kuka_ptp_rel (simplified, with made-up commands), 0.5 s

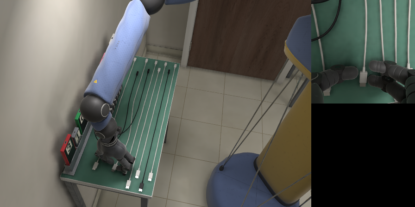R joints 64 32 -92 76 -69 -13 -3, 783 -197 803, -5 5 -100, -69 72 7, 18, tips 0 -21 158, 15 20 160, -15 20 160. Torso joints 929. Base. Camera 896 324 1889, -28 -54 -79, -91 41 4

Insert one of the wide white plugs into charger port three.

GRIP(4.9)
SET_thumb({thumb_x 0.0, thumb_y 6.3, thumb_z -0.6})
SET_index({index_x 0.0, index_y -9.0, index_z -0.2})
SET_middle({middle_x 0.0, middle_y -8.3, middle_z 0.2})
